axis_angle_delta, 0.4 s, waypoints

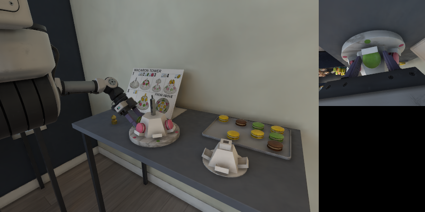R 721 72 905, 3 -64 -77, 100 5 -1, 62. Base. Camera 104 -311 1225, 87 38 -32, 39 -92 -5

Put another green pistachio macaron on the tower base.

position: -0.3 3.0 5.3; rotation: 0.06 -0.79 -0.60 1.6
base: 0.0 0.0 0.0
